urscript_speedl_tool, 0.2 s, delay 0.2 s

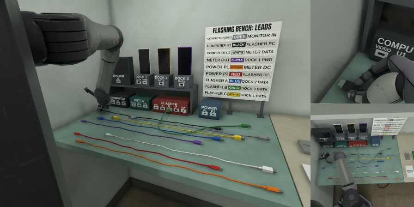R -335 344 947, -56 78 28, 44 0 90, 4, tips 13 27 105, 13 50 106, 6 37 57, -8 34 51. Base. Camera 362, -2 33 95, 100 5 0

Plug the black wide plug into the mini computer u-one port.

speedl(in_tool([0.015, -0.001, -0.021, 0.00, 0.00, 0.00]), a=5)
rq_move(255)
set_thumb([0.000, 0.000, 0.000])
set_index([0.000, 0.000, 0.000])
set_middle([0.000, 0.001, -0.008])
set_ring([0.000, 0.003, -0.006])
set_base([0.000, 0.000, 0.00])
